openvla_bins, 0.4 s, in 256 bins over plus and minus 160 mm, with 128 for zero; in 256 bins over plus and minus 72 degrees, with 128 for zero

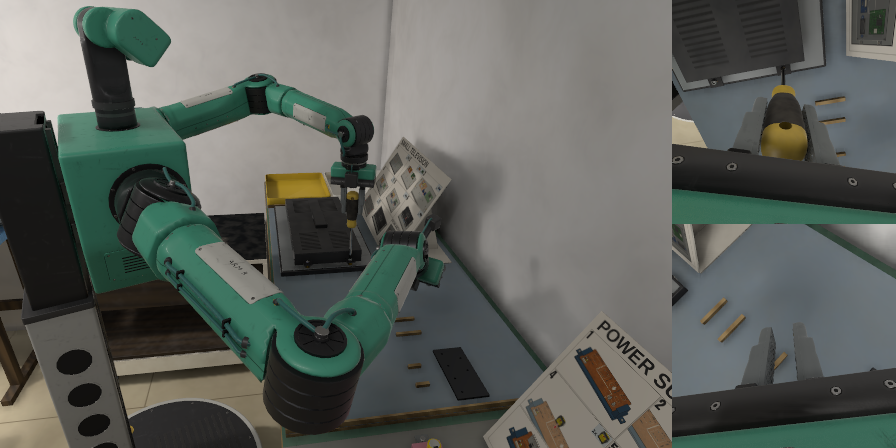R 195 122 988, 34 36 87, 86 25 -44, 18. L 43 -40 1170, -2 89 45, 98 10 -16, 32. Base. Camera 684, 3 -89 -45

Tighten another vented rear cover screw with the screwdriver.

128 128 128 128 128 128 42 129 129 128 126 208 168 0 128 128 128
